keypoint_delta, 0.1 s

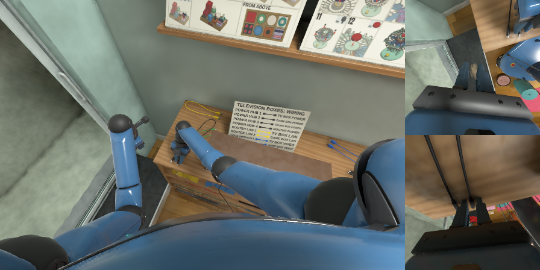R -131 855 361, -18 92 -35, 89 0 -46, 21. L -304 690 374, -7 98 18, 65 18 -74, 21. Base. Camera 873, 0 85 53, 100 0 0

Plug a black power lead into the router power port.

R500500499519500492482501511 L500500500 B500500500
